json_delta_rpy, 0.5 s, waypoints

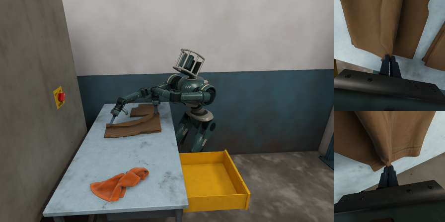R 721 -246 864, 60 9 -80, 34 88 35, 3. L 349 -107 913, 3 6 -100, -48 -87 -7, 5. Base. Camera 1275 1334 1686, -54 -74 -41, -81 59 -1

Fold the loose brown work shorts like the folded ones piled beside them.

{"right": {"position": {"x": -0.5, "y": -11.3, "z": -20.6}, "rotation": {"roll": 5.8, "pitch": -0.8, "yaw": -1.7}, "grip": 0.00}, "left": {"position": {"x": -23.7, "y": -42.6, "z": -55.9}, "rotation": {"roll": 4.5, "pitch": -2.7, "yaw": -0.1}, "grip": 0.00}, "base": {"forward": 0.1, "left": 0.1, "turn_left": 0.0}}
